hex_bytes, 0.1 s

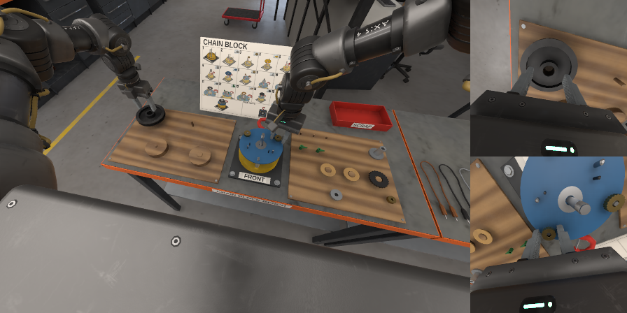R 158 484 374, 0 100 0, -89 0 46, 33. L -391 514 568, 0 100 0, 98 0 -22, 58. Base. Camera 588, 0 86 52, 100 0 0

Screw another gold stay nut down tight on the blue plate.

8008008008008007E8C99800800800800800800782800800800
